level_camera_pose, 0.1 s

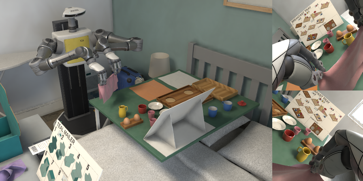R -226 781 1590, 13 99 -11, 73 -17 -67, 0, tips 18 45 135, 26 54 136, 4 52 135, -11 51 132. L -160 780 1763, 12 99 -11, -73 16 67, 0, tips 19 -54 130, 28 -62 136, 5 -59 135, -11 -54 132. Base. Camera 978, -1 47 88, 100 1 0
R443695648513599489573483433000t500500500i500500500m500500500r500500500 L460695691512599489427516567000t500500500i500500500m500500500r500500500 B500500500

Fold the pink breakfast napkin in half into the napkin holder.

R443694646516598487575480436000t506542477i491476487m501489493 L456694691514598488425519564000t503474484i493524489m500511494
